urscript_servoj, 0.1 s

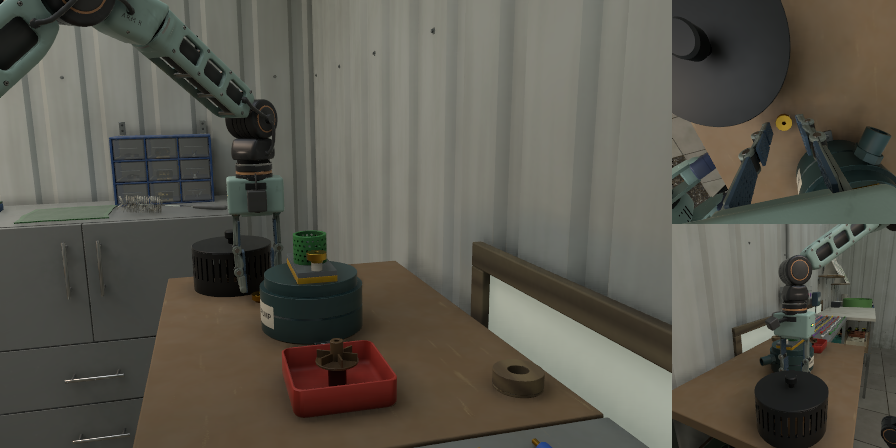R joints -26 40 14 84 -11 57 -46, 490 328 43, 0 0 -100, 100 -2 0, 43. Torso joints 278. Camera 409 -653 326, 22 96 -19, 97 -23 -2
servoj([-0.4528, 0.7016, 0.2482, 1.4714, -0.1901, 0.9918, -0.8045])
rq_move(175)
set_torso([0.278])

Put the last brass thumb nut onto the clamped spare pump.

servoj([-0.4541, 0.7132, 0.2459, 1.4787, -0.1934, 0.9725, -0.8018])
